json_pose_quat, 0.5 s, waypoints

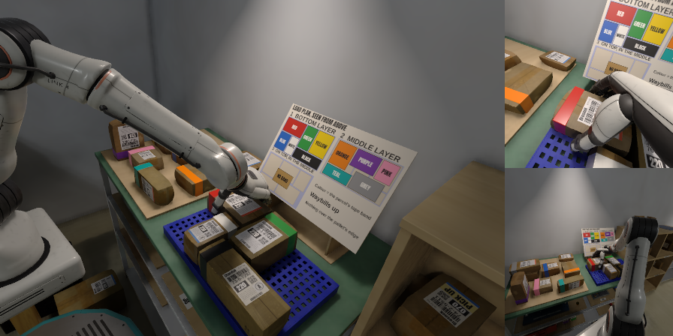R 585 -272 90, 5 38 -93, 99 -15 0, 124, tips 21 -6 177, 30 139 178, 5 139 178, -18 140 173, -40 150 144. Base. Camera 67 -735 625, 68 53 -51, 65 -76 8
{"arm": {"position": [0.585, -0.272, 0.090], "rotation": [0.126, -0.743, -0.641, -0.146], "gripper": 0.124, "thumb": [0.021, -0.006, 0.177], "index": [0.030, 0.139, 0.178], "middle": [0.005, 0.139, 0.178], "ring": [-0.018, 0.140, 0.173], "little": [-0.040, 0.150, 0.144]}, "base": [0.000, 0.000, 0.000]}

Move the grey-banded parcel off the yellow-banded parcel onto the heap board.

{"arm": {"position": [0.587, -0.269, 0.124], "index": [0.030, 0.140, 0.178], "middle": [0.006, 0.139, 0.178], "ring": [-0.018, 0.141, 0.173], "little": [-0.040, 0.145, 0.146]}}
